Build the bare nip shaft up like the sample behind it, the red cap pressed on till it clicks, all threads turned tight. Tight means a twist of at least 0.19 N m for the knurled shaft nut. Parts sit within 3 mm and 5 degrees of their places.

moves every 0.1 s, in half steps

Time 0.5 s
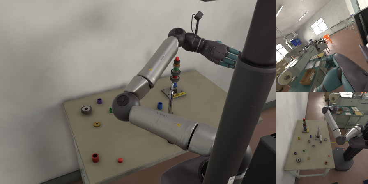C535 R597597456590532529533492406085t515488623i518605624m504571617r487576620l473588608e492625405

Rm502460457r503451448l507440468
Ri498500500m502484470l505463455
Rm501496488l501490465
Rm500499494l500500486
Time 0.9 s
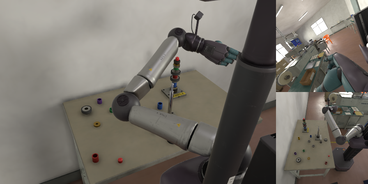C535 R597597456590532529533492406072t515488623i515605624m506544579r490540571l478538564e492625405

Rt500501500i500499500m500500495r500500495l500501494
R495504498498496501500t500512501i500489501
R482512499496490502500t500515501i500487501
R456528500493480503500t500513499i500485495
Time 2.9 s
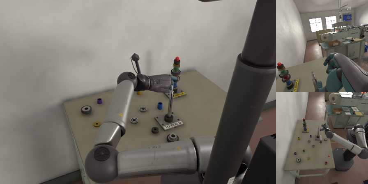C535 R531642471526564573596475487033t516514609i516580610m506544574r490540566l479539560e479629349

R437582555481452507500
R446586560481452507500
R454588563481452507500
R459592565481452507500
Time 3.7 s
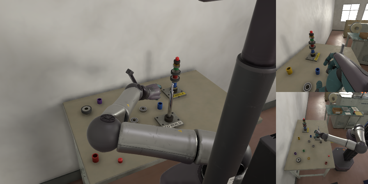C535 R515673491486579560590484541033t516514609i516580610m506544574r490540566l479539560e480614362

R474598573481452507500
R477598574481452507500
R479598574481452507500
R482590570483456506500
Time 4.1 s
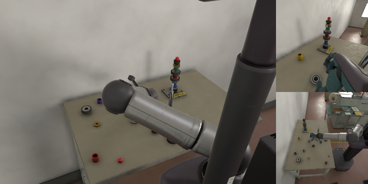C535 R511688501472584547578492562033t516514609i516580610m506544574r490540566l479539560e488600386

R483580563485462507500
R486560551489470505500
R491542537491478504500
R497524523495486503500
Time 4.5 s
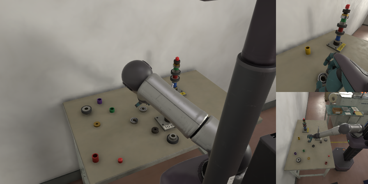C535 R507700510462586534565499576033t516514609i516580610m506544574r490540566l479539560e501595406

hold
hold
R503500501
hold
hold
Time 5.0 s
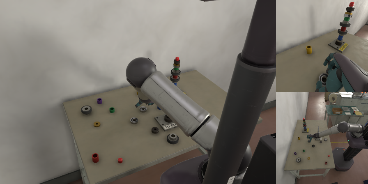C535 R507701511461586533563500577033t516514609i516580610m506544574r490540566l479539560e504594410

hold
hold
R504498498
R505498497
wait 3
R503500497
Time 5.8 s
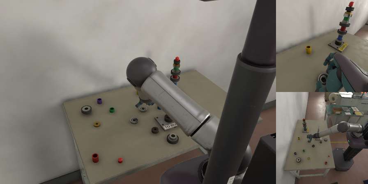C535 R507701511461586533564500577033t516514609i516580610m506544574r490540566l479539560e505594410

R507510492
R511524486
R511544486
R508558490
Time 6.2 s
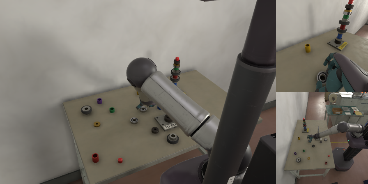C535 R508704509461586533563500577033t516514609i516580610m506544574r490540566l479539560e505595411

R504558494
R501544497t501504498i501494498
R502526499t502512497i502488498
R504514498t501511498i501489499
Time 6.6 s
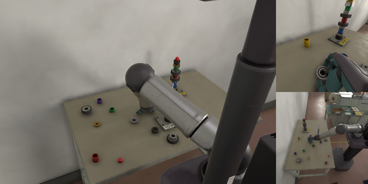C535 R509712509461586532563500577029t516516608i516576608m506544574r490540566l479539560e504601413

Rt500504499i500500499
Rt499500499i500498498
Rt500503499i501494498m500500497r500500497l500500498
R502502499t500506498i501491497l501500497
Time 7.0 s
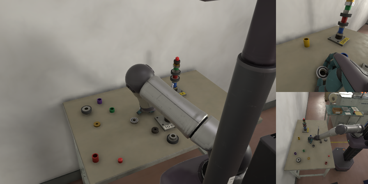C535 R509712509461586533564500577023t517520606i517572607m506544573r490540565l478539559e503602414

Ri501493498m500500497r500500497
Rt500509498i501492498m500500497r500500497l501501497
R502492499m500500497r500500497
R502476499t500508498m500500497r500500497l500500498
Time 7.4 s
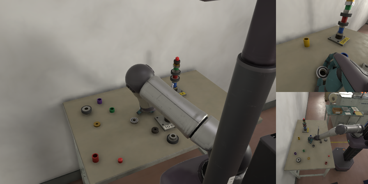C535 R509713509461586533564500577022t517521606i517572607m506544569r490540561l479540555e503602414

R504450498m500500497r500500497l500500498
R508420498
R515394493m500500497r500501498l500501498
R523374492
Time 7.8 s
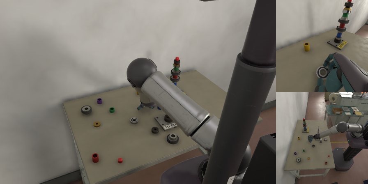C535 R509703509461586533564500577022t517521606i517572608m506544566r491540558l479540553e505594411

R530362488500502500500
R537356485m500501498r499501499l500501499
R538354482
R542354481500502500500
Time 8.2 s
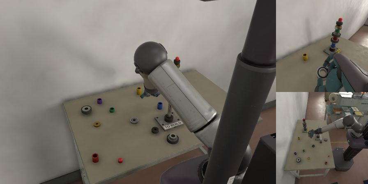C535 R514680507461586533564500577022t517521606i517572608m506545563r490541557l478541552e512577403

R545356479r500501499
R548358476500502500500
R554362469498502501500
R561368461499504503500
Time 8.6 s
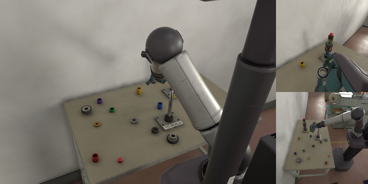C535 R521658503461586534565500576023t517521606i517572608m506545563r490542556l478542551e520562392

R573388449
R589418435500504500500
R593454429
R585488430500502500500
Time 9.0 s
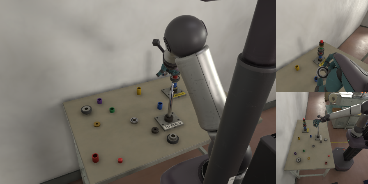C535 R534643494462586534567500575023t517521606i517572608m506545563r490542556l478542551e531552380

R568508442
R549516458
R530512473
hold
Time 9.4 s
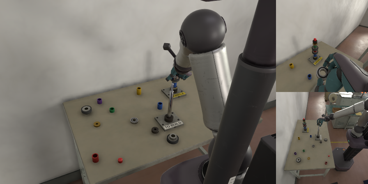C535 R543644487462586535567500574023t517521606i517572608m506545563r490542556l478542551e538548377

R507504492
hold
hold
hold
R502508499
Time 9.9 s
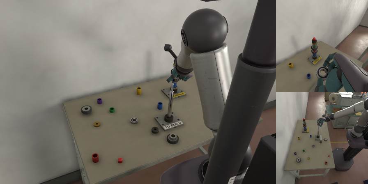C535 R543645486462586534567500574023t517521606i517572608m506545563r490542556l478542551e539548377

R501520497
R501534497
R501544497
R501554497
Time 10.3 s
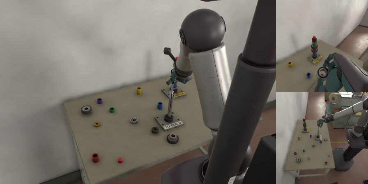C535 R543648486462586534567500574023t517521606i517572608m506545563r490542556l478542551e538549380

R501560497
R501560497
R502554499
R502544499
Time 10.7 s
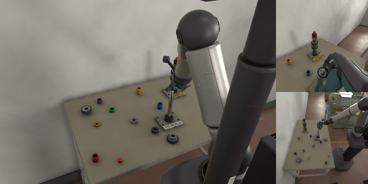C535 R543658486462586534567500574023t517521606i517572608m506545563r490542556l478542551e537551387

R504530498t500506499i501493498r500501500
Rt500502500i500498500
Rt500499500i500501500r500499500
Rt498497500i499503500r500499500
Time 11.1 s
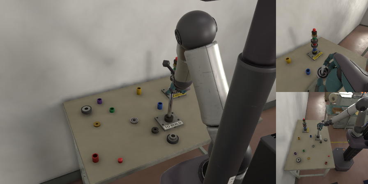C535 R543663486462586534567500574024t517520607i516573608m506545563r490542556l478542551e537552390

Rt499495500i500505499
Rt498495501i500506499m500499505r500500503l500499501
Rt501497500i500503500m500498507r500499504l501498506
Rt501499500m500498508r500499507
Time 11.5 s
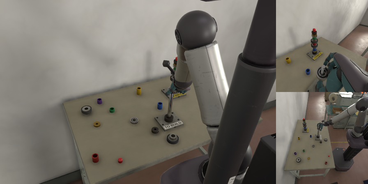C535 R543663486462586534567500574031t515515607i516579607m506544567r490541559l478540553e537552390

Rm500500506l500499502
R501492497501502502500m500501504r500500504l500500502
R501482497504502505500m500501503
R503474497508500507500t501512499i501488500r500500502l500500503
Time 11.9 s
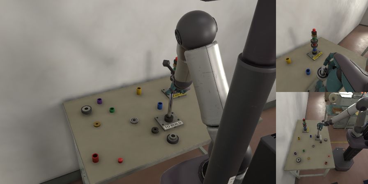C535 R543662486462586535567500574031t516515607i516578608m506544573r490541564l478539557e537552389

R505474496509500509500t500504499i500496499
R505478497t501514496i502488495m500500498r500500498l500500499
R503484497504500505500t500501500i501495500m500499500r500500501l501500501
R501492497i500497502m500500501r500500501
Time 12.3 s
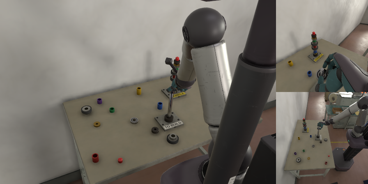C535 R543658486458582538567500574013t517527605i518566605m506544573r490541565l479539558e542550388

Rt500500501i499500502m500500501
R502502499
R502504499t501509497i502490496m500500499r500500499l500500499
R502510499t500501500i500499500m500500501r500499500
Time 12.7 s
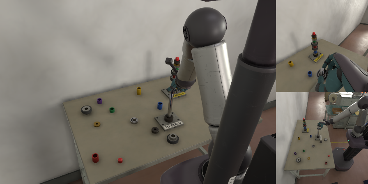C535 R543658486458582539567500574011t517528606i518564607m506543574r490541566l479539560e542550388

R501518497m500500501
R503528497i499505502
R504538498l500500501e488516532
R502542499r500501500e487520534
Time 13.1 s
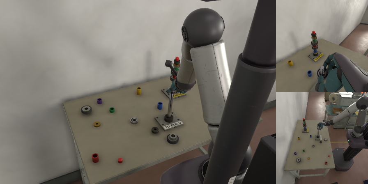C535 R543661486458582539567499574012t518527605i518565607m506543575r490540566l479539559e541551390

R501554497e483526541
R499562498t498500502i499502502e482530548
R499568498e482532552
R499576498t496500502i499503503e480538558
